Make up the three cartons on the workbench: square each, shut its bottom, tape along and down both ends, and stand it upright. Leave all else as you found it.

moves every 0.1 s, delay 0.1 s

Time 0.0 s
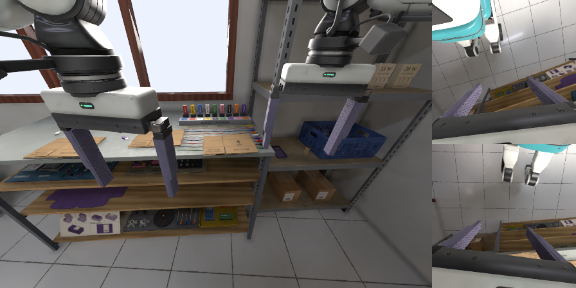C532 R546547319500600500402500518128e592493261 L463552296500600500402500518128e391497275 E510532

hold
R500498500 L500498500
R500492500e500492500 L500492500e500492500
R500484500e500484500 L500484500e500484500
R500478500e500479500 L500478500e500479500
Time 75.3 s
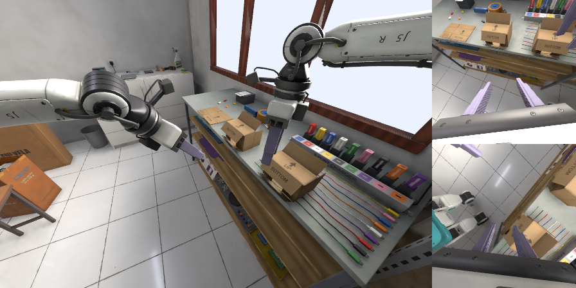C538 R537571325497600494555507584050e599498283 L479575336536582545579500438070e390516270 E493538

B500500571
R501500500 B500500565
B500500558
B500500550
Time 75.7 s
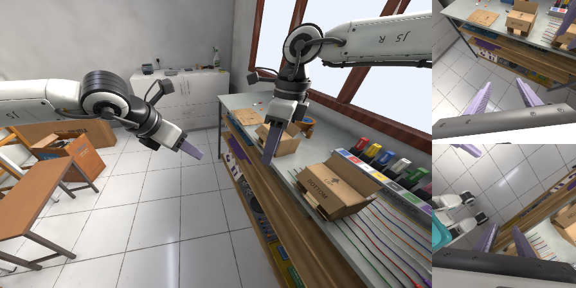C538 R537571325497600494555507584050e600498281 L480575336536582545578500438070e391516272 E493538

L501500500 B500500541
R501500500 B500500531
B500500521
L501500500 B500500510
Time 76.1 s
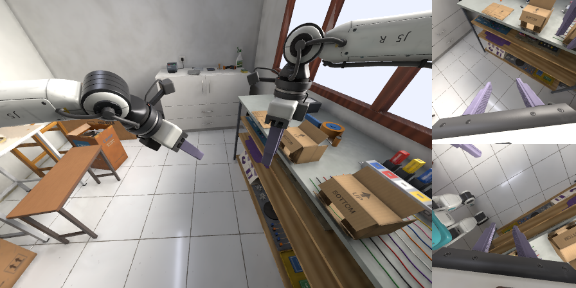C538 R538571325497600494555507584050e600498282 L480575336536582545578500438070e390516271 E493538

R501500499
L501500501
hold
hold
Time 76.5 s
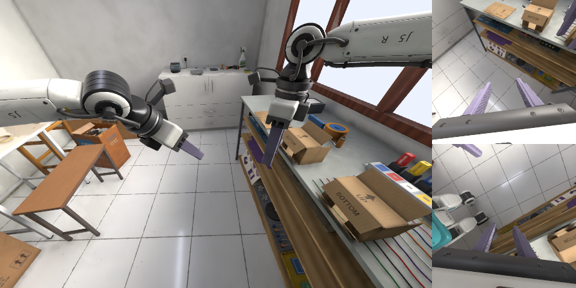C538 R538571325496600494555507584050e599498282 L480575337536582545578500438070e390516270 E493538

hold
B502500500
B507500500
B514500500
B521500500
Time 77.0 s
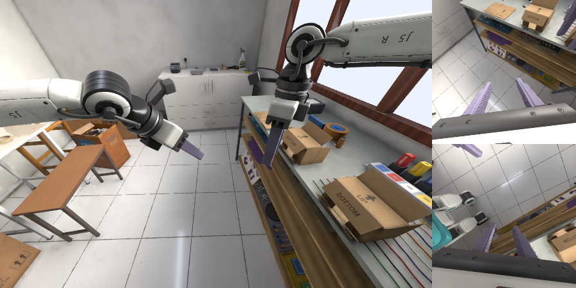C538 R538571325496600495555507584050e599498283 L480575337536582545578500438070e390516270 E493538

B528500500
B534500500
B539500500
B545500500
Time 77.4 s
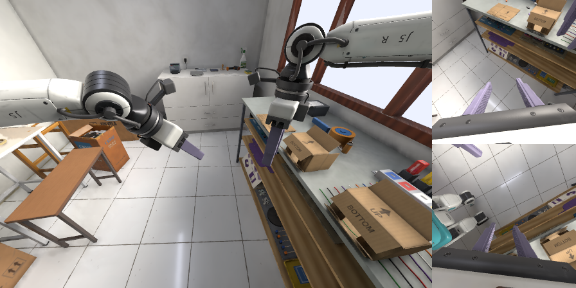C538 R538571325496600495555507584050e599498283 L480575337536582545579500438070e390516270 E493538

B550500500
B554500500
B558500501
B563500501
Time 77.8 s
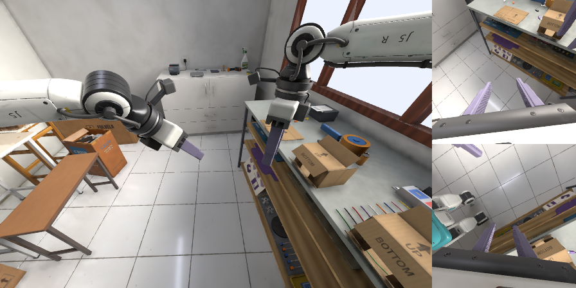C538 R538571325496600494555507584050e599498282 L480575337536582545579500438070e390516270 E493538

B566500500
B568500500
B570500500
B572500500
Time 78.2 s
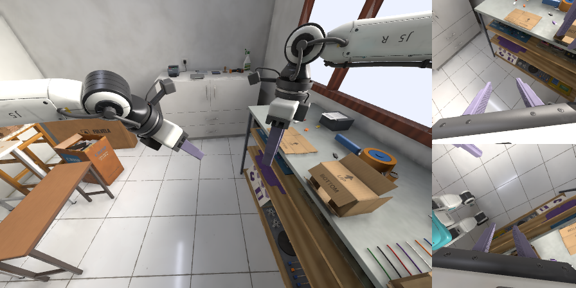C538 R538571325496600494555507584050e599498282 L480575337536582545579500438070e390516270 E493538

B572500500
B572500500
B572500500
B571500501
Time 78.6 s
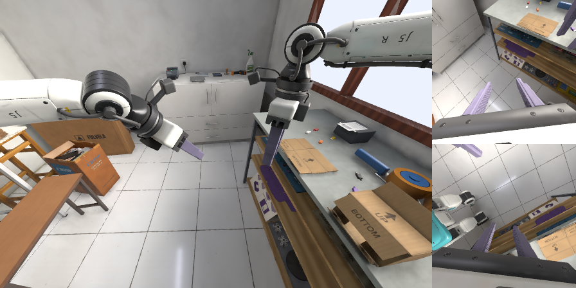C538 R538571325496600494555507584050e599498282 L480575337536582545579500438070e390516270 E493538

B569500501
B567500500
B564500500
B561500500
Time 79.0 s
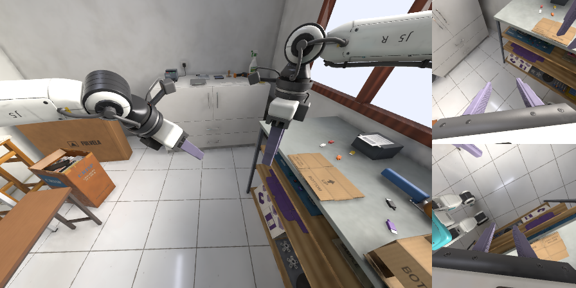C538 R538571325496600494555507584050e599498282 L480575337536582545578500438070e390516270 E493538

B556500500
B552500500
B547500500
B542500500
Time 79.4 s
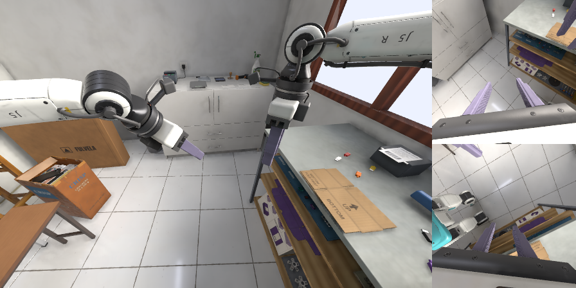C538 R538571325496600494555507584050e599498282 L480575337536582545578500438070e390516270 E493538

B536500500
B530500500
B524500500
B517500500
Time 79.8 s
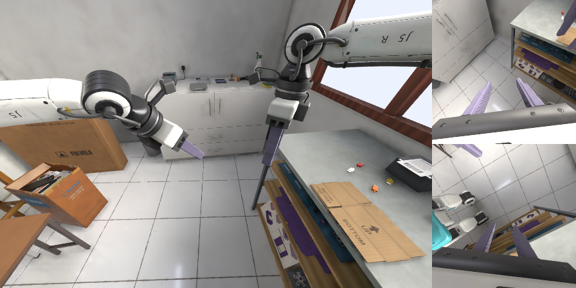C538 R538571325496600494555507584050e599498282 L480575337536582545578500438070e390516270 E493538

B510500500
B504500500
B501500495
B500500485
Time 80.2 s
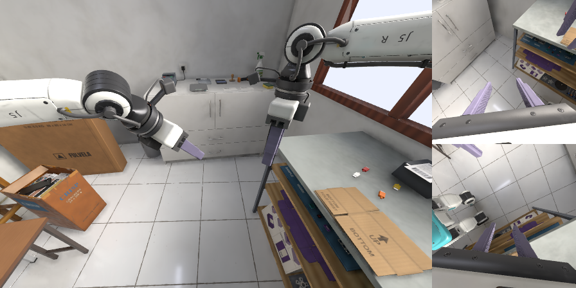C538 R538571325496600494555507584050e599498282 L480575337536582545578500438070e390516270 E493538

B500500474
R501500500 L501500500 B500500463
L501500500 B500500453
R501500500 B500500445
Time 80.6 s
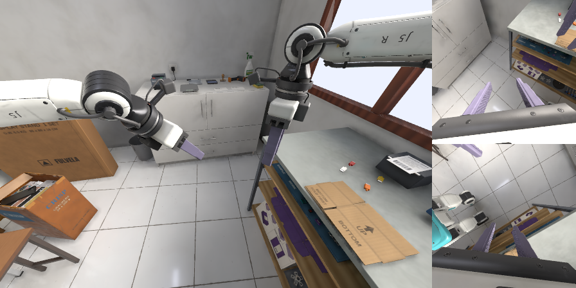C538 R538571325496600494555507584050e599498282 L480575337536582545578500438070e390516270 E493538

R501500500 L501500500 B500500438
R501500500 L501500500 B500500432
B500500426
B500500423
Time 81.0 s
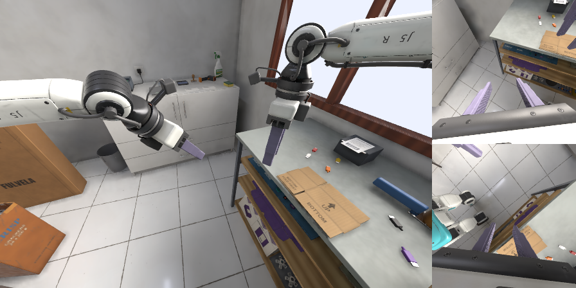C538 R538571325496600494555507584050e602498279 L480575337536582545578500438070e392516273 E493538

L501500500 B500500421
R500500499 B500500422
B500500423
B500500426
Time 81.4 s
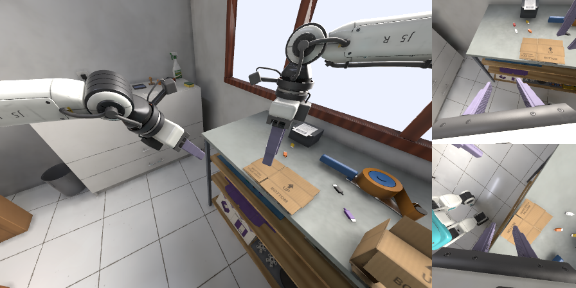C538 R538571325496600494555507584050e600499282 L481575337536582545579500438070e391516270 E493538

R500500500 B500500430
B500500436
L499499500 B500500443
B500500451
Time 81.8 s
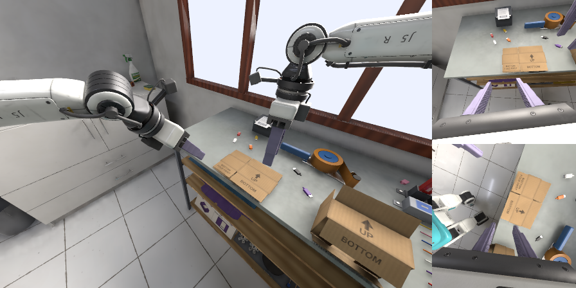C538 R538571325496600494555507584050e600499282 L481575337535582545579500438070e390516270 E493538

R499500500 L499500500 B500500460
B500500470
L499500500 B500500481
R499500500
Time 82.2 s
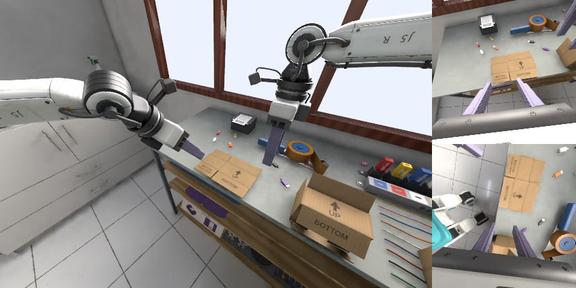C538 R538571325496600494555507584050e600499282 L480575337535582545579500438070e390516270 E493538

L498500500
hold
hold
R500500501 L501500500
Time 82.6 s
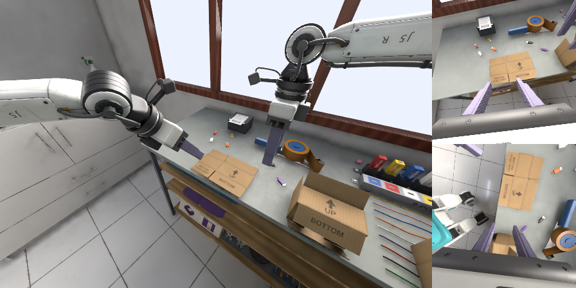C538 R538571325496600494555507584050e600498282 L480575337536582545579500438070e390516270 E493538

hold
hold
hold
R507506494500501500492 L512513505499500501500
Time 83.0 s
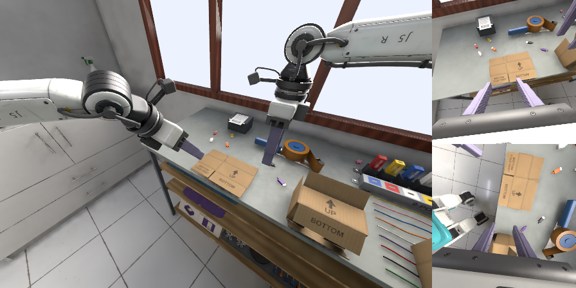C538 R538571325496600494555507584050e599498282 L480575337536582545579500438070e390516270 E493538

R514511490 L525526511498499501500
R512509493 L531532513498499501500
R504503498500501500500 L529531513499499501500
R499500499 L528531513499499501500
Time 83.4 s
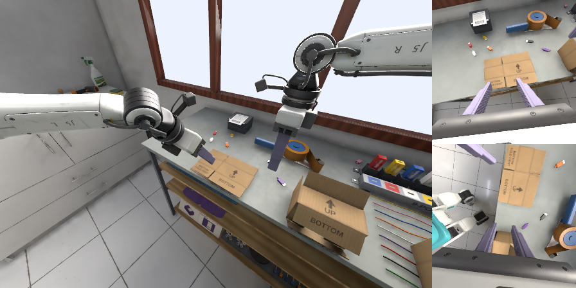C538 R542574322496600495555507583042e603500280 L488584340534583543579500439070e398519278 E493538

L529531513498499502500
L529531512498499502500
L528530512499499501500e535513515
R500500500500500500497 L526527511499499501500
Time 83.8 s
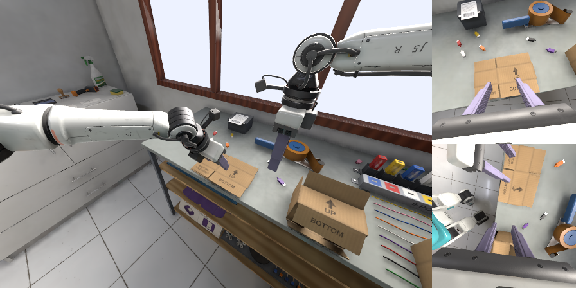C538 R542575322496600494556507583042e603500280 L503599346531586541580500440070e413525287 E493538

R500500500500500500497 L523523510
L516517507500499500500
L508510504500499500500
L503503502
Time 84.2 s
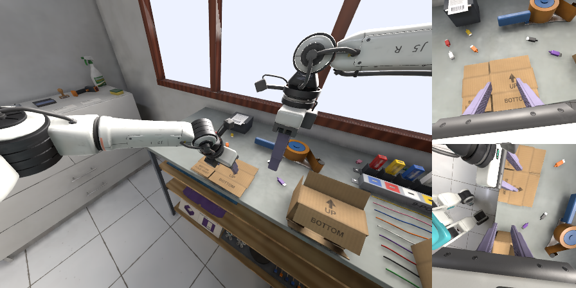C538 R542574322496600494556507583039e603500280 L511608350529587540581500441070e425531291 E493538

hold
L500500500
hold
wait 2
L500509500
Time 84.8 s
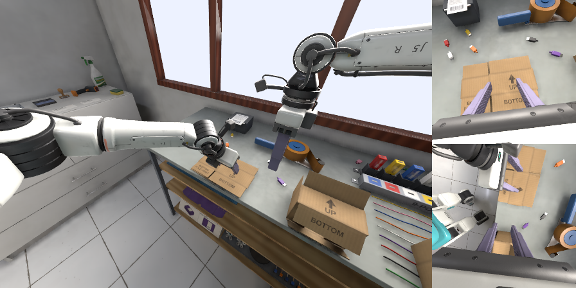C538 R542574322496600494556507583039e604500280 L512608350529587540581500441070e427531291 E493538

R498501503499500501500 L500517500
R489508519496500503500 L500518500
R479515535493500505500 L500513501
R475519542492500505500 L500508501
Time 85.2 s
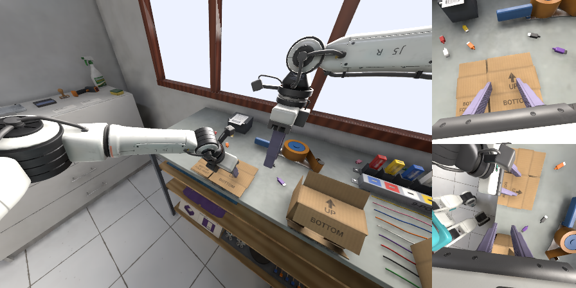C538 R538577328494599490556512582039e601501283 L512614351529587541581500441070e427534291 E493538

R475520542492500505500 L499505497
R480525537494500505500 L497505487
R486530530496500504500e470524521 L495505476499499500500
R494536521498500503500e479523516 L496505472499498501500
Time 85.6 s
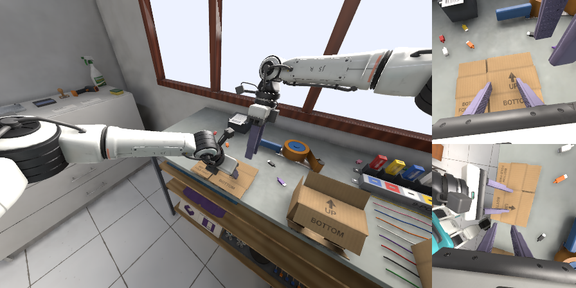C538 R529586344486597479554525580039e585511297 L511614348530586542581500442070e426534291 E493538

R499542515 L500505476498498501500
R503543511500500501500 L505505481
R505538508 L506505484498499501500
R503526505 L505505489
